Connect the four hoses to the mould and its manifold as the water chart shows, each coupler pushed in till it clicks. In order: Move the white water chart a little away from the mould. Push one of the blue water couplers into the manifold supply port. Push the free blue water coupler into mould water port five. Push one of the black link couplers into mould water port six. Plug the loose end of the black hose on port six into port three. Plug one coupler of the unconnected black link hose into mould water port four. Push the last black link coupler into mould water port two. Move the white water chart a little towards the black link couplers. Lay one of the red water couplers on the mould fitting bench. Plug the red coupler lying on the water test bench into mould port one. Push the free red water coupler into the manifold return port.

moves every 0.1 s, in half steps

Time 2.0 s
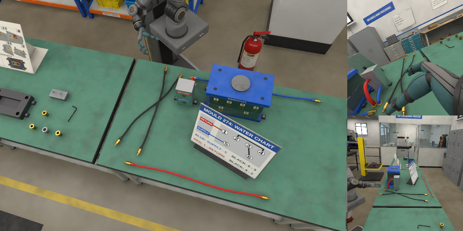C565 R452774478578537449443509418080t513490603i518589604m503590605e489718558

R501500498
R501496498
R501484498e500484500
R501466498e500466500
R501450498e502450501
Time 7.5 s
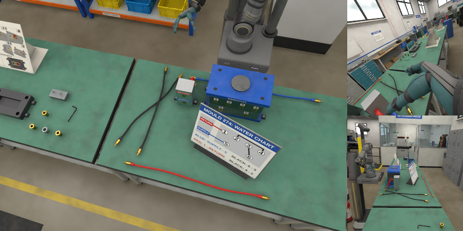C565 R497746479502537407400509502080t513490603i518589604m503590605e584691492

E584528
E557519
hold
hold
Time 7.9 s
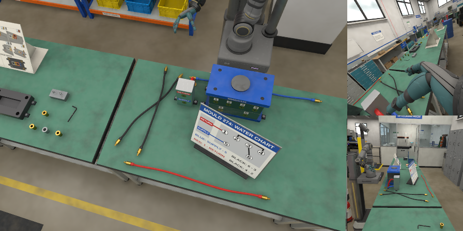C565 R497746479502537407400508502080t513490603i518589604m503590605e584691492

hold
hold
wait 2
R495488454509490502500t500502501i500498501m500497500
R490476408519478504500t500508501i500492501m500492500
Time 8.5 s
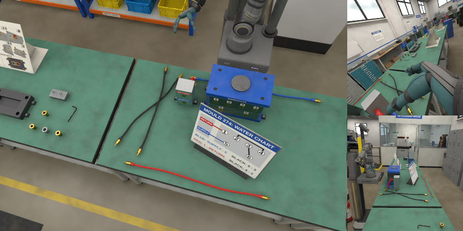C565 R497746478502538408400508501080t513490603i518589604m503589605e584691492

R487468372528470507500t500511501i500489501m500488500
R486466360530468508500t500512500i500488500m500488500
R488466358529468511500t500511500i500489500m500488500
R492466357529466513500t500512500i500489500m500488500
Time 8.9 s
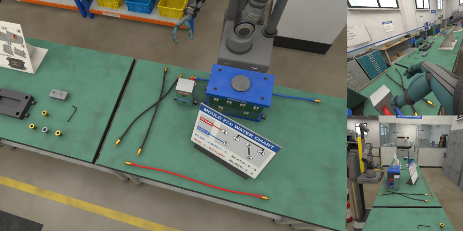C565 R496741457516553417401505484058t513504604i518574605m503575605e587691492

R497468354529466513500t500512500i500489500m500488500
R501470353529468515500t500510500i500495500m500498500
R508472354530468517500t500501500i500499500m500499500
R512474355530468518500t500499500i500499500m500499500
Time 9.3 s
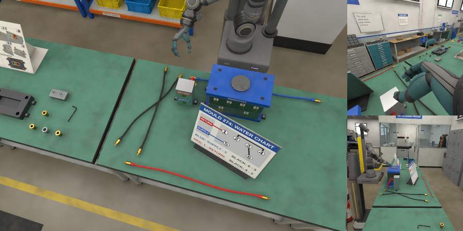C565 R496737434526568431406502466038t513515605i518565606m503567605e583691492

R520478355530468518500t501513498i500489498m500493499
R526480354529468521500t500501500i500497500m500498500
R535484356529468523500t500508498i500494499m500496499
R543486359527468525500t499496500i500504500m500501500
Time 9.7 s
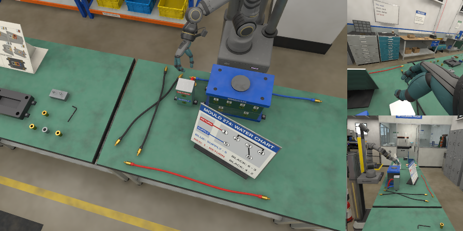C565 R500734411529581450414500449029t513519604i518559605m503562605e575690490

R554490363525470526500i500503500
R563492367524470528500m500501501
R573496373522472530500
R582498380518474531500
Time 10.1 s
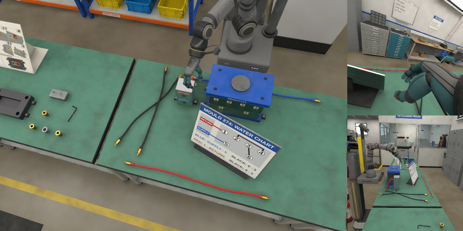C565 R510733390524592468424497435033t512517604i518562605m503563605e565691485

R590500386515476534500
R597500393511478535500
R604502400507480537500e485512456
R610502407502484538500e497512456
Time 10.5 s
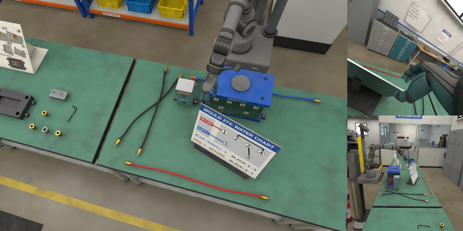C565 R525734372509597478435489425033t512517604i518562605m503563606e561693478

R615502414494488542500e510510459
R617502422486490544500
R614500428480494543500
R606498438475498540500
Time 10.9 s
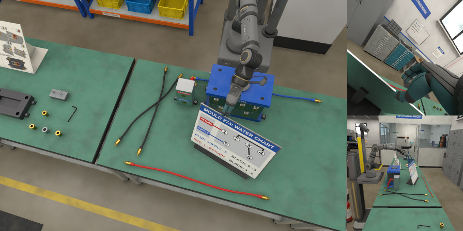C565 R543734358487596473444471422033t512517604i518562605m503563606e563694471

R573498457481498528500
R538498478
R511498492495500505500
hold
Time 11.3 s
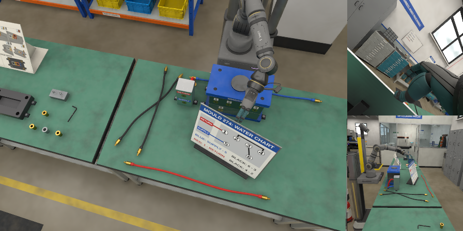C565 R552734353476591466449458425033t512517604i518562605m503563606e566695468

hold
hold
R495526495498498500500
R492550489498496500500
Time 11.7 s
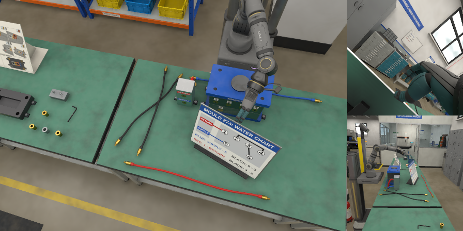C565 R552735352476590465449457425033t512517604i518562605m503563606e566695468

R489568486
R489568484
R489564484
R489560484
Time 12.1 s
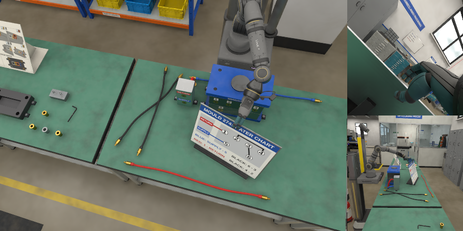C565 R551747349477590464450457425033t512517604i518562605m503563606e565697464

R492542489
R495524495
R498508498
Rt500502500i500498500m500496499
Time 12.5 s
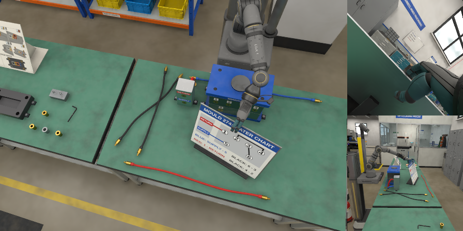C565 R550751348477590464450457425033t512517604i518562605m503563606e564698462

Rt500504500i500496500m500494499
Rm500495500
Rt500504500i500496500m500496500
Ri500496500m500496500
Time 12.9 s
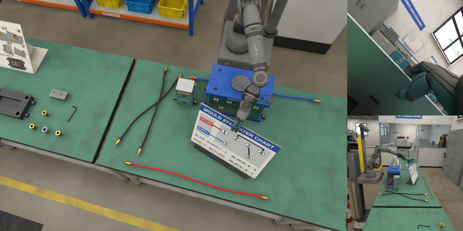C565 R550751348477590464450457425023t512521604i518558605m503556605e564698462

Rt500503500i500496500m500495500
Rt500503500i500496500m500495500
Rt500503500i500496500m500495500
Rt500503500i500496500m500495500
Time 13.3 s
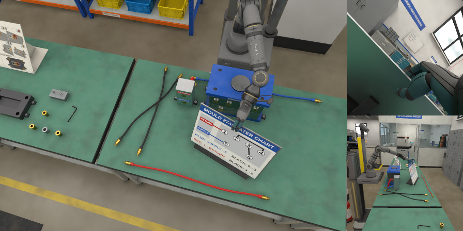C565 R550751348477590464450457425015t513524604i518553605m504550605e564698462

Rt500503500i500496500m500495500
Rt500503500i500496500m500495500
Rt500504500i500496500m500495500
Rt500504500i500496500m500500499
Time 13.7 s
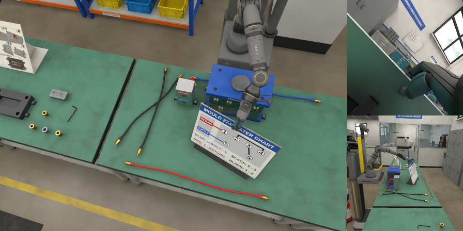C565 R550751348476590464450457425007t513528604i518548605m503547606e564698462

Rt500504500i500496500m500501499
Rt500504500i500495500
Rt500504500i500500499
Rt500504500i500500499
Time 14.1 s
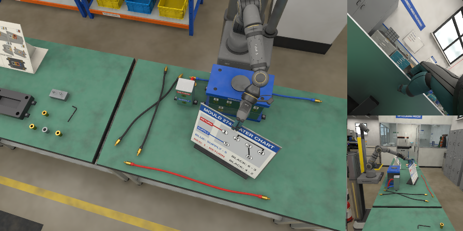C565 R550751348477590464450457425003t513532604i518547606m503548605e564698462

Rt500501500i500497499
Rt501512495i499487496m500495498
Rt503525487i498479490m501490495
Rt505532480i497474485m501488493
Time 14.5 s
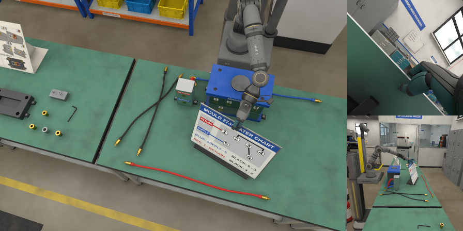C565 R550751348477590464450457425000t513534604i518545605m504546605e564698462

Ri497475486
R500498500m500489494
Ri497475486
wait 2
R491490485
R482480473
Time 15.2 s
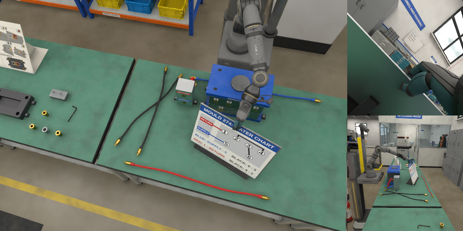C565 R550751348477590464450457425000t513534603i518545605m506545604e564699461

R474468460
R473462456
R481462457500494500500
R492458459498488500500
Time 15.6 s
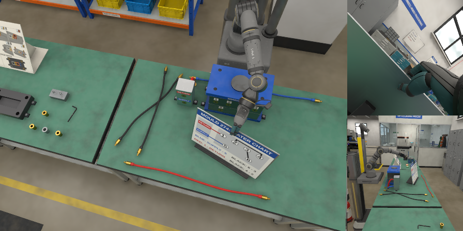C565 R546747341477591465450458424000t513534604i518545605m506545604e562702456

R498464460498482500500
R504472456498478500500
R507480454498474500500
R509484451498472500500
